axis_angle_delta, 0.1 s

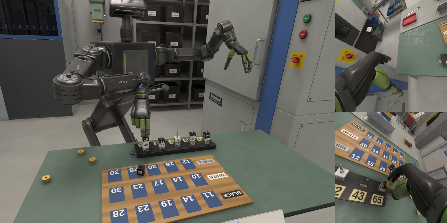R 398 -183 104, 2 -1 -100, 76 -65 2, 23, tips 14 27 124, 24 65 125, 6 65 125, -10 41 56, -22 42 51. L 502 330 336, 0 0 -100, -100 0 0, 96, tips 15 12 123, 21 -106 124, 4 -106 125, -13 -107 122, -28 -104 102. Base. Camera 994 -674 480, -65 68 -34, 71 70 3

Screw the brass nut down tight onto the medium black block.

right position: 0.1 -0.1 0.0; rotation: 0.01 0.03 1.00 20.2; gripper: 3.5; thumb: 0.1 -0.6 0.0; index: 0.0 0.6 0.0; middle: 0.0 0.7 0.0; ring: 0.0 0.0 0.3; little: 0.0 -0.1 0.2
left position: 0.0 0.0 0.0; rotation: 1.00 -0.03 0.10 0.1
base: 0.0 0.0 0.0
